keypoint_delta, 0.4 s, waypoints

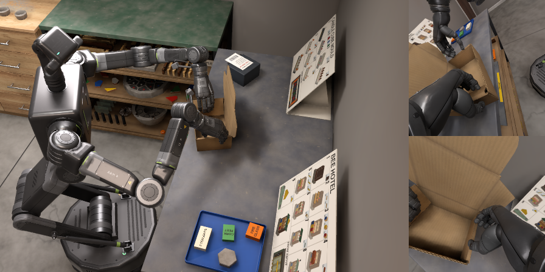R 12 1160 1034, -2 97 23, 100 2 0, 44, tips 14 18 124, 21 77 125, 4 76 126, -12 77 121, -27 79 109. L -39 1196 1234, 0 100 1, -20 -1 98, 33, tips 15 -24 123, 20 -68 124, 4 -75 124, -12 -84 122, -27 -86 109. Base. Camera 1250, -1 75 66, 100 2 0

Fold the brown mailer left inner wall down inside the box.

R500510499496499499505499499t499496500i500500500m500500499r500499500l500500500 L503521488493492536497506515t500507501i501492502m500498501r500508500l500508500 B500500499
